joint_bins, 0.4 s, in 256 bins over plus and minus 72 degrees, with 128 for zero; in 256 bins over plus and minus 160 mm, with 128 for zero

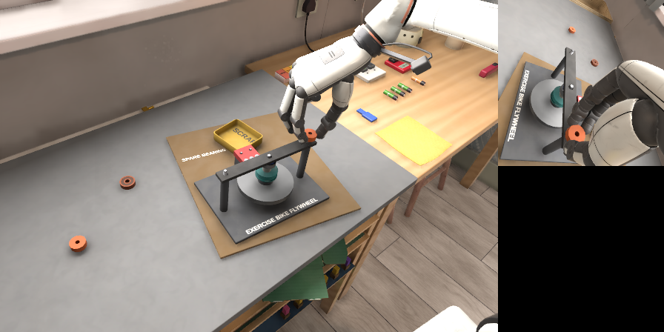R joints 10 5 96 11 90 -116, 569 41 149, 0 0 -100, 33 94 1, 19, tips 22 43 177, 34 83 178, 9 84 177, -15 61 80, -31 60 73. Torso joints 291. Base. Camera 125 488 641, 59 -40 -70, -50 -86 7

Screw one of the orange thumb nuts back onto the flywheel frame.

128 128 129 129 127 128 8 127 129 127 128 128 128 128 128 128 128 128 128 128 128 128 128 128 128 128
